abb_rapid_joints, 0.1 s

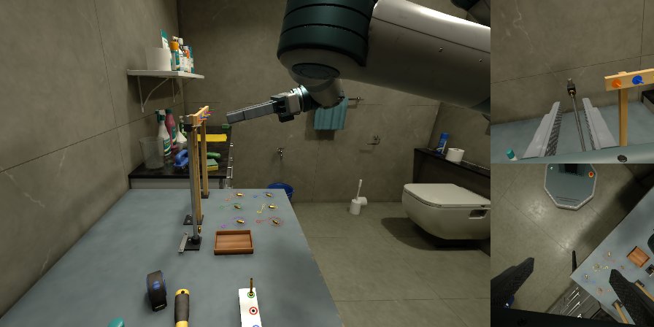R joints 139 -1 -103 67 -40 98 -113, 513 99 1419, 0 0 -100, 0 100 0, 128. L joints 118 63 -124 129 28 -114 -68, 591 548 1227, 52 82 -26, 84 -54 -3, 36. Torso joints 776. Camera 78 867 1315, 77 -55 -34, -57 -82 2
T_ROB_R: MoveAbsJ [138.7,-1.2,-102.7,67.4,-40.3,98.0,-113.5], vmax, fine, tool0;
T_ROB_R: g_MoveTo 128.0;
T_ROB_L: MoveAbsJ [118.1,62.8,-124.2,129.3,28.0,-113.7,-68.3], vmax, fine, tool0;
T_ROB_L: g_MoveTo 35.6;
Set_torso [776.4];

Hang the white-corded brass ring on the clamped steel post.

Stop;
